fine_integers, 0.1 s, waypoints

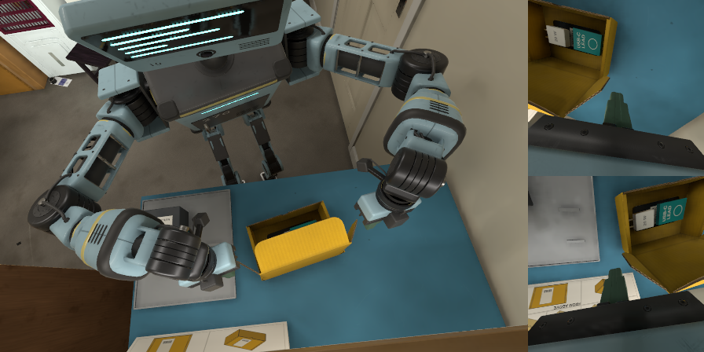R 581 -151 182, 18 17 -97, 2 98 18, 0. L 601 196 182, 16 -17 -97, 8 98 -16, 0. Base. Camera 647 -31 798, -38 6 -92, 36 93 -9
58103,-15055,18175,548,29512,2594,0,60148,19605,18173,1028,29664,-2536,0,0,0,0

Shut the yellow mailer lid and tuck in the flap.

57896,-12829,18175,555,29508,2586,0,60354,17378,18173,1025,29667,-2535,12,34,1,0
